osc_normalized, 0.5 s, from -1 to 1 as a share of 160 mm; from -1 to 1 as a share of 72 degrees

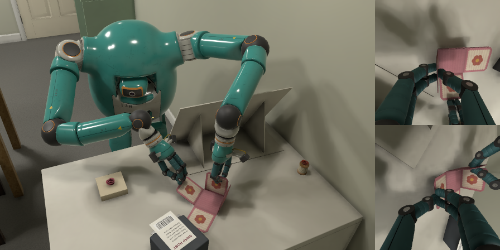R 556 96 48, 44 47 -77, 51 57 64, 0, tips 0 -4 144, 12 4 146, -12 4 146. L 595 216 67, 7 -7 -100, 72 -69 10, 0, tips 0 7 145, 12 -7 146, -12 -5 146. Base. Camera 1301 -62 854, -77 19 -61, 21 98 2

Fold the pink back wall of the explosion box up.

[0.191, 0.207, 0.200, -0.040, 0.042, -0.001, 1.00, 0.000, 0.018, -0.006, 0.000, -0.011, -0.007, 0.000, -0.011, -0.007, -0.002, -0.003, -0.003, 0.000, 0.000, 0.000, 0.99, 0.000, 0.000, 0.000, 0.000, 0.000, 0.000, 0.000, 0.000, 0.000, 0.000, 0.000, 0.000]
